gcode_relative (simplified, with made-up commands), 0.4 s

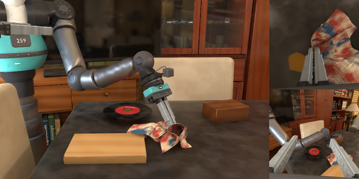R 422 -62 318, -21 98 -7, 98 20 -8, 80. L 564 274 22, 57 4 -82, 6 -100 -1, 2. Camera 1042 -276 334, -74 62 -26, 64 77 0

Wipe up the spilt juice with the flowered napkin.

T2 G91 G1 X-1.4 Y1.9 Z-6.0 A0.0 B0.0 C0.0 S0.0
